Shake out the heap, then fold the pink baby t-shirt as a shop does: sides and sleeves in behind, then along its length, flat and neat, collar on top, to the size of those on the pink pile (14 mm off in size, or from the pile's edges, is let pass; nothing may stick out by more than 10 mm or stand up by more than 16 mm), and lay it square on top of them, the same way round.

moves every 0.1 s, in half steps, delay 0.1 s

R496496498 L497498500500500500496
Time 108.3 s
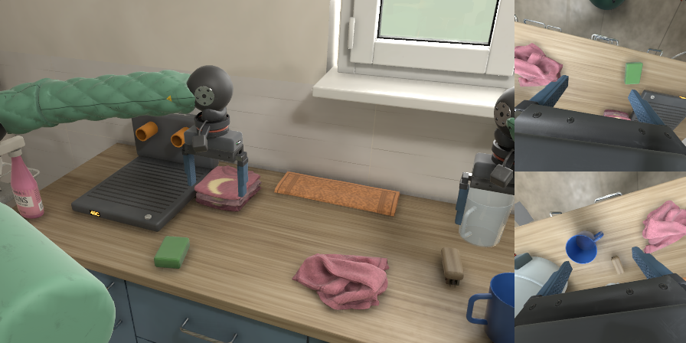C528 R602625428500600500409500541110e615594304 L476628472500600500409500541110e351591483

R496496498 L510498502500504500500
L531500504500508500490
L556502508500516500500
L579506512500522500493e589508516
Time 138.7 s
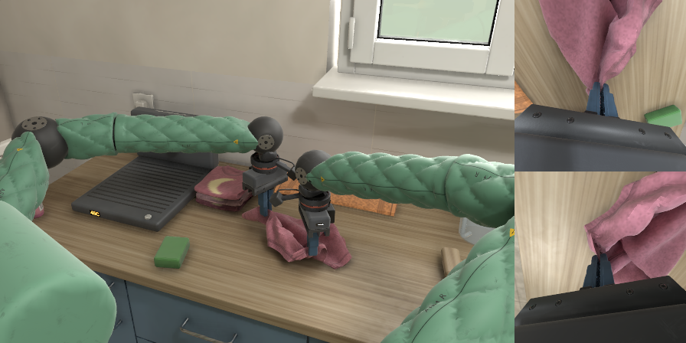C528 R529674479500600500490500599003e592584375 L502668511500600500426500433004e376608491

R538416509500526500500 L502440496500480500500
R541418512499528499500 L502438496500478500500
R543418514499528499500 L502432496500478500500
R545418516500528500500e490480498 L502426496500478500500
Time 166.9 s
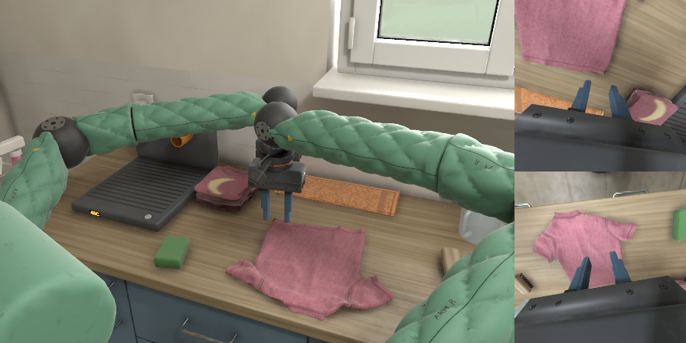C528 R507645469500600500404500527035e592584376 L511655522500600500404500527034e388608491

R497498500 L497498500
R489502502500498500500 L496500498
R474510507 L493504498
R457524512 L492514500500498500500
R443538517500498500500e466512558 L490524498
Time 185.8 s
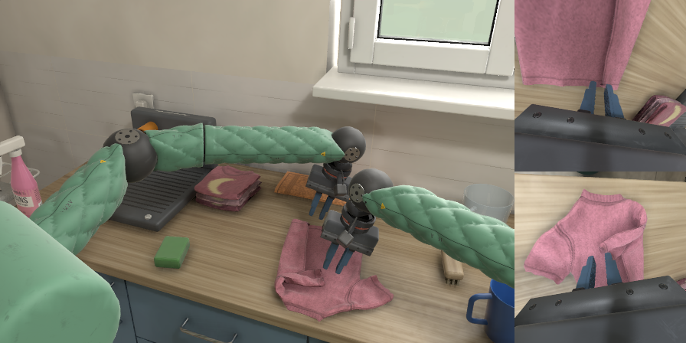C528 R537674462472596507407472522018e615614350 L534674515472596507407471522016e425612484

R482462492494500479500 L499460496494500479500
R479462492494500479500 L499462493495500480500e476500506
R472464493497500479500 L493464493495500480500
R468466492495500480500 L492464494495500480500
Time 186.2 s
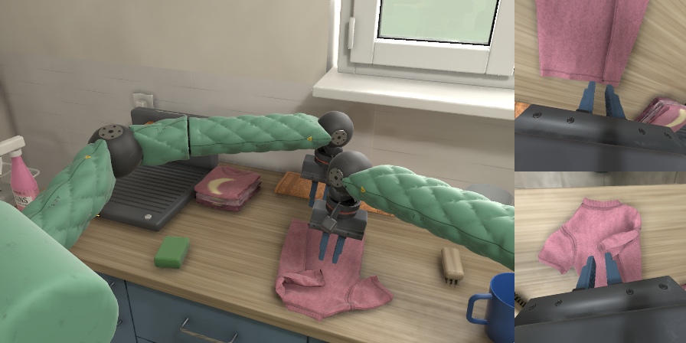C528 R534666461487599503404487523018e611605355 L535666515487599503404487523019e417610486

R466470493495500483500 L490470495495500483500
R473480495496500487500 L490480495496500487500
R486488497 L494488497
hold
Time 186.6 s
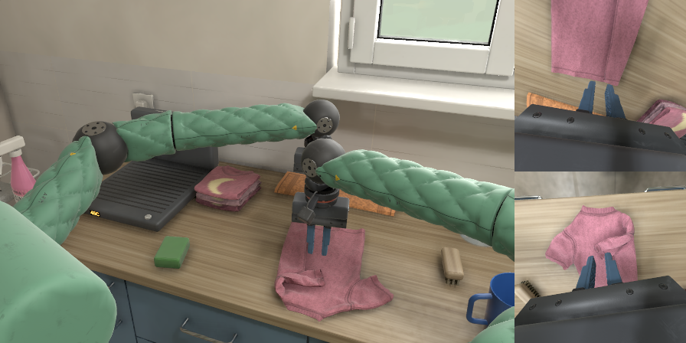C528 R528661460500600500403500523018e606597361 L533660514499600500403499523019e409610488

hold
hold
R480502499500502500500e491498519
R463508499500504500504
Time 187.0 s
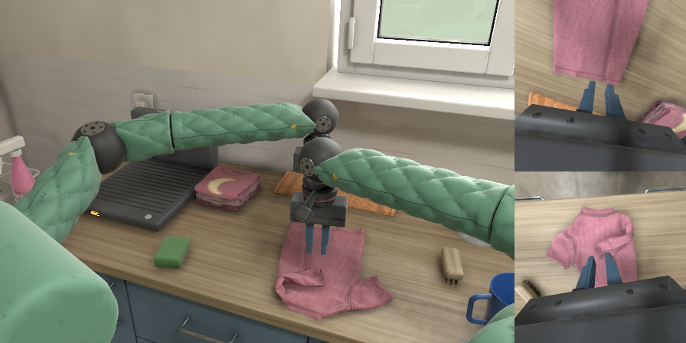C528 R528660460500600500403500523018e606597361 L533660514500600500403500523019e409610488

R449516498501508499500
R445526496500510500504
R446532498500510500500
R455536498500510500503
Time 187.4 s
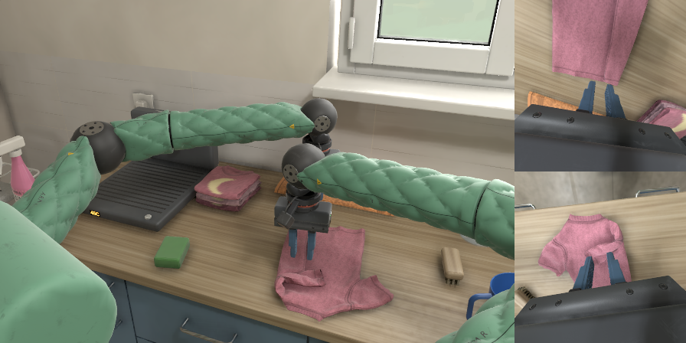C528 R519664460500600500404500528025e603596367 L533660514500600500403500523019e408610488

R463538499500510500500e486510535
R470540497500510500500
R480544496
R486548497
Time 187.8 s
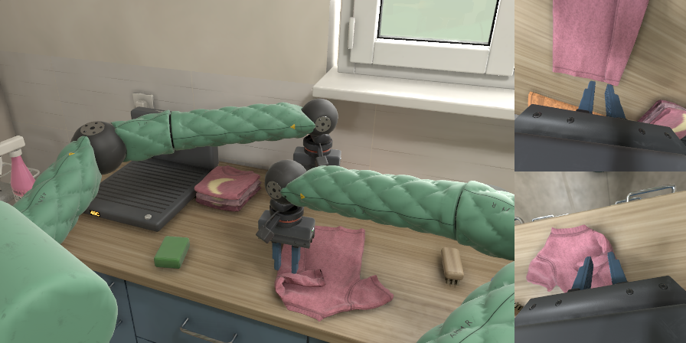C528 R511673460500600500406500535028e600596373 L533660514500600500403500523019e409610488

R493544498500502500500
R494532500
R496518498
hold
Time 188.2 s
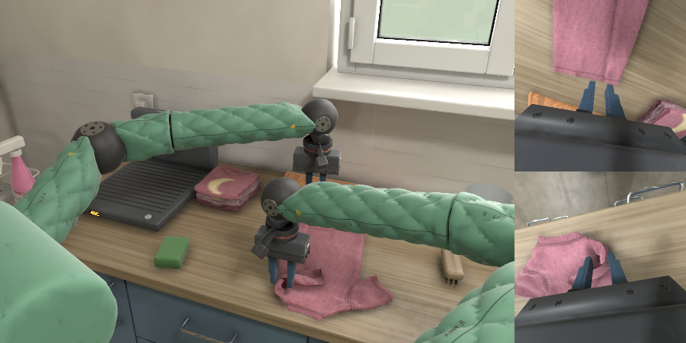C528 R510683460500600500407501537028e600601376 L533660514500600500403500523019e409610488

hold
hold
R497498500
R496500501
R493502501e495504513
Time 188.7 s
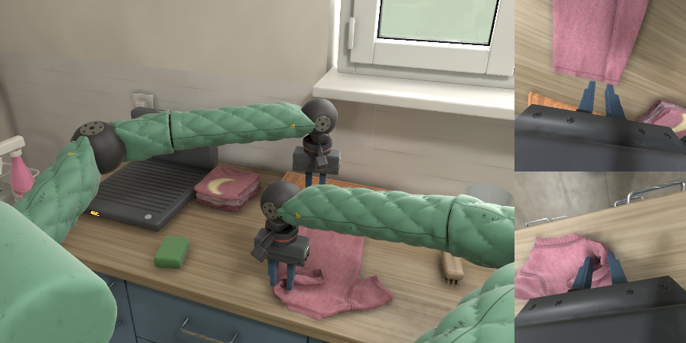C528 R510683460500600500407500537028e600602376 L533660514500600500403500523019e409610488

R493504501500500500497
R494500500500500500496
R496498498500500500509
R497496500500500500490
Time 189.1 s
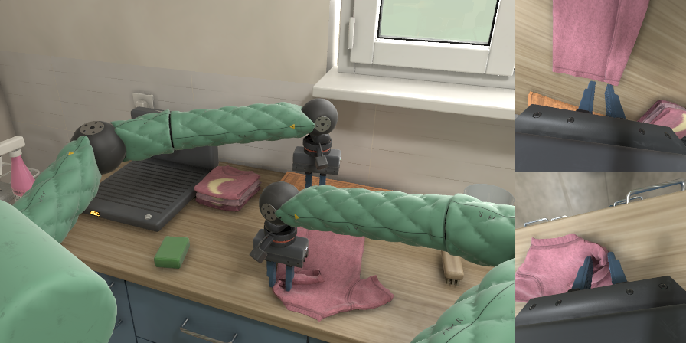C528 R509685460500600500407500537024e599601377 L533660514500600500403500523019e409610488

R497498500500500500497
hold
R497498497500500500509
hold
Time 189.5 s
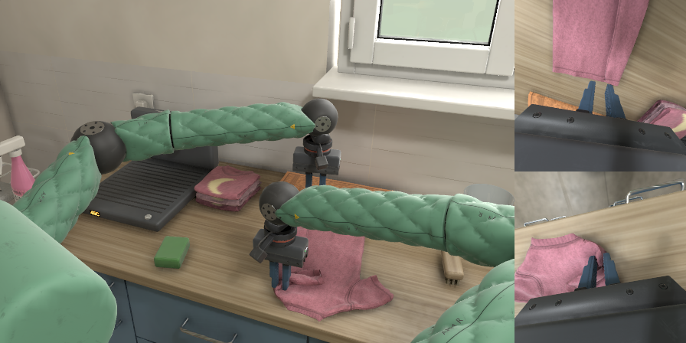C528 R509685460500600500407500537017e599601377 L533660514500600500403500523019e409610488

hold
R497498500501500499492
hold
hold
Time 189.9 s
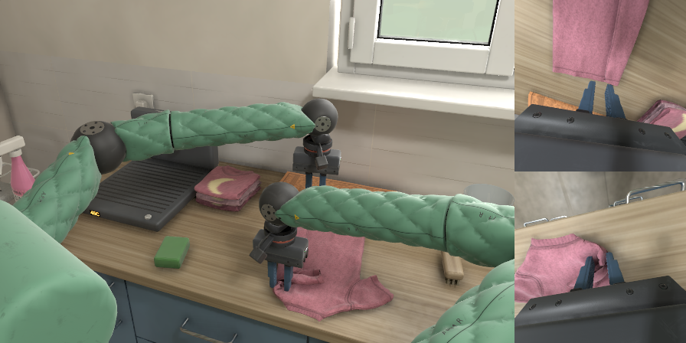C528 R509685460500600500407500537023e599601377 L533660514500600500403500523019e409610488

R499496499500500500504
hold
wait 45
R497498500500500500493
hold
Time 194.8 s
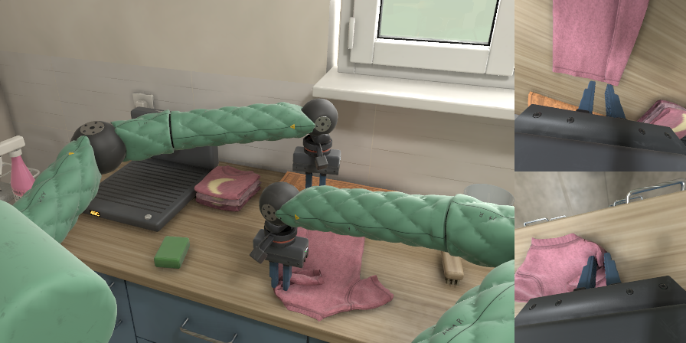C528 R509685460500600500407500537016e599601377 L533660514500600500403500523019e409610488

R497498497
hold
hold
R499498499500500500497
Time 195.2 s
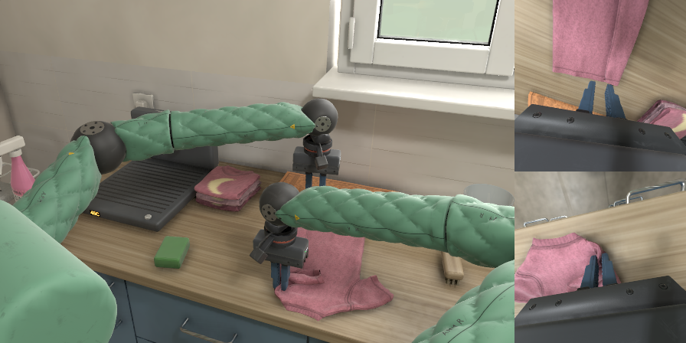C528 R509685460500600500407500537008e600601377 L533660514500600500403500523019e409610488

hold
hold
hold
hold
R499496499500500500490
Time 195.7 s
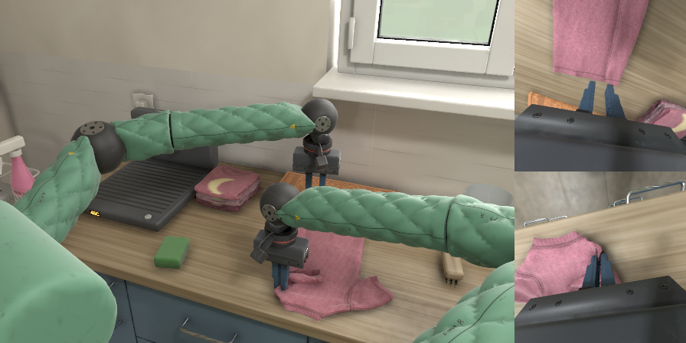C528 R509685460500600500407500537005e600601377 L533660514500600500403500523019e409610488

hold
hold
R497498500
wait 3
R497494497501506501500
R497490497503514503500
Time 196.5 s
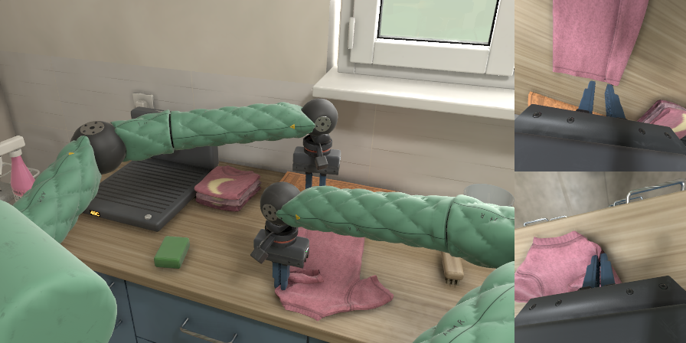C528 R509685460500600500407500537004e600602376 L533660514500600500403500523019e409610488

R496484496505524506500
R496482493505530509500
R498484491505532509500e511504482
R499486493507534510500e512506481
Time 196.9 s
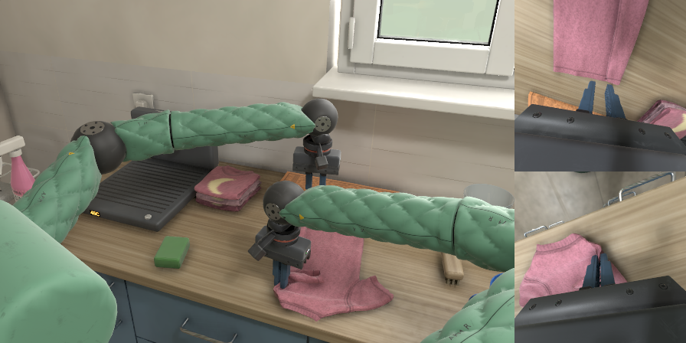C528 R509682459496600504414495550004e602602373 L533660514500600500403500523019e409610488

R499488493507534510500e514508479
R498492491507532510500e515512481
R499496490511532509500e515512478
R502496490514532509500e517514474
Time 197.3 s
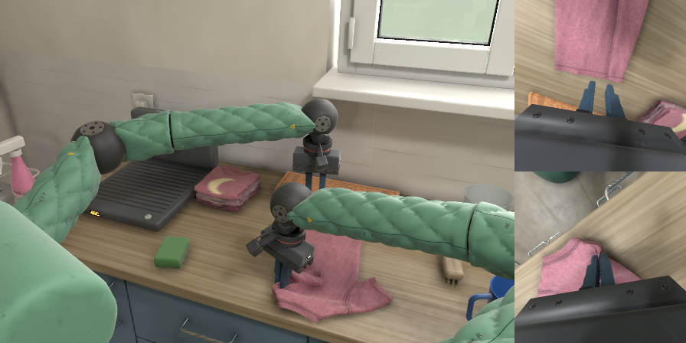C528 R509680457490599510429486569004e604601367 L533660514500600500403500523019e409610488

R502498487514532509500e515512472
R502498487514532509500
R502500487512532508500
R505502487512530508500
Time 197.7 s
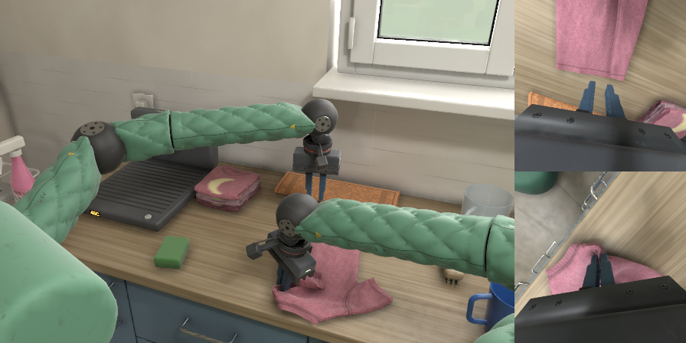C528 R510680455488597522448475582004e608602360 L533660514500600500403500523019e409610488

R505502487510526507500
R502500490507518505500
R500500494504510502500
R497498497
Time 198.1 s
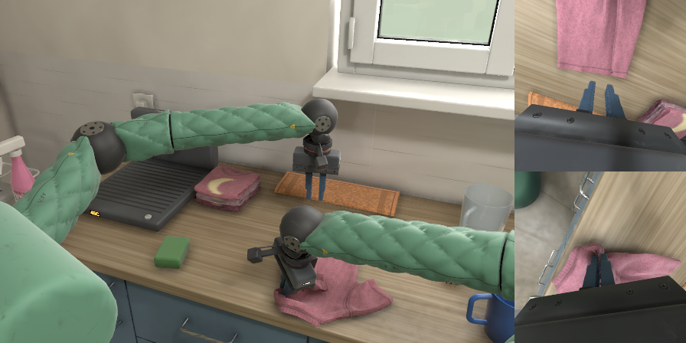C528 R512681453488594531466466588004e611604355 L533660514500600500403500523019e408610488

hold
hold
hold
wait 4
R493498501499494499500
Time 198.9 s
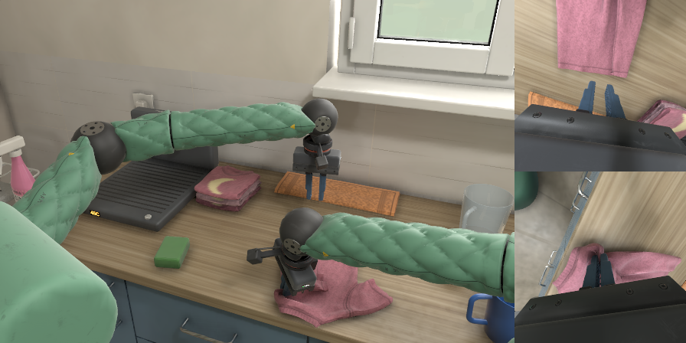C528 R512681453488594532467466588004e611604354 L533660514500600500403500523019e409610488

R491498502494486497500
R488500505489478494500e486494532
R484500506488472492500
R484498506488470492500
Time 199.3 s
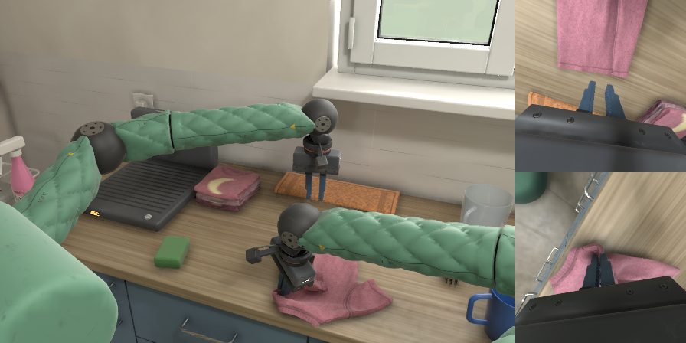C528 R510682454488596526455472585004e609603357 L533660514500600500403500523019e408610488

R484500504486468491500
R487500504486468491500
R484500504488466490500
R487500504492466491500e480500540
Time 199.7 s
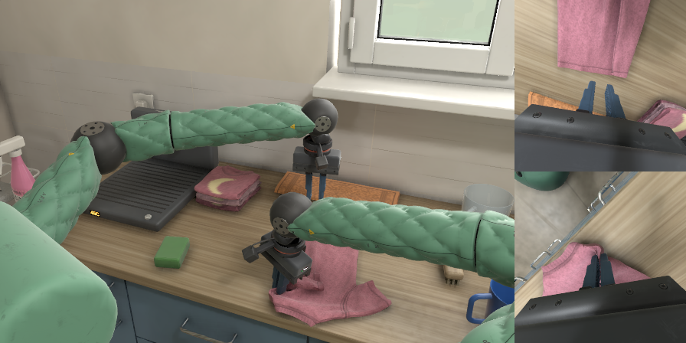C528 R507682455489598513435483574004e606602365 L533660514500600500403500523019e409610488

R487500504492466491500
R487500504495466491500
R487502504495466491500
R489504502496466493500
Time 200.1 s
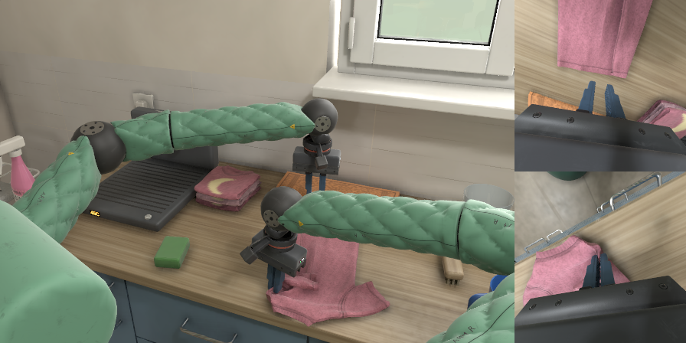C528 R505683456493600506418491556004e602601371 L533660514500600500403500523019e409610488

R489504502496466493500
R489504502496466493500e483506532
R489502502496466493500e482502530
R491502502496472493500
